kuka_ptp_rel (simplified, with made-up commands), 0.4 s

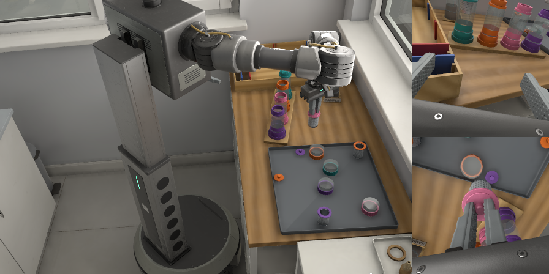R joints 98 69 -112 121 -76 -6 62, 389 -445 239, 0 0 -100, -98 20 0, 12. L joints 4 31 -25 90 -42 17 15, 447 123 113, 38 -91 -17, -92 -39 0, 110. Torso joints 911. Base. Camera -691 -1180 1305, 45 59 -68, 74 -67 -9

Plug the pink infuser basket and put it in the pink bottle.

R: PTP_REL {A1 3.10, A2 -14.87, A3 -2.79, A4 2.53, A5 3.06, A6 1.89, A7 16.59}
R: GRIP(0.0)
L: PTP_REL {A1 -0.13, A2 0.09, A3 0.20, A4 0.73, A5 -0.01, A6 -0.44, A7 0.42}
SET_torso({t1 -2.8})
